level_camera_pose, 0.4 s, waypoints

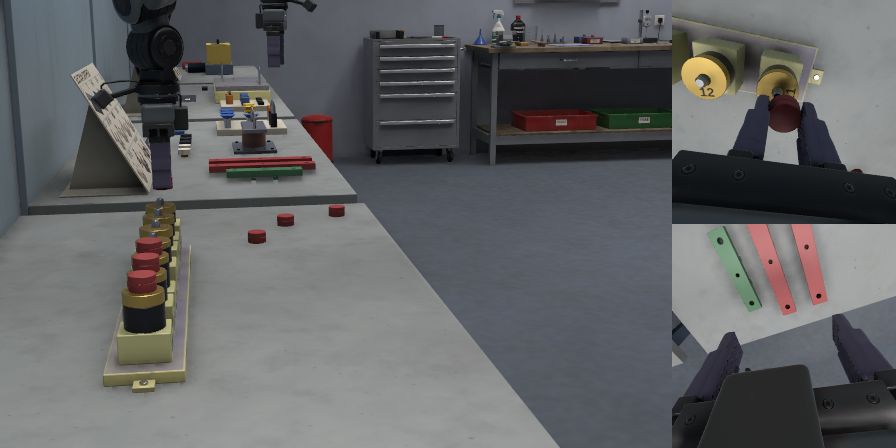R -146 143 2392, 0 100 0, 3 0 100, 94. L -283 277 1550, 0 100 1, -14 0 99, 31. Base. Camera 415, 0 22 97, 100 1 0
R463536848500600500503500600094 L429569637500600501486500599031 B500500500

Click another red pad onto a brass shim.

L428570635500600500486500599000
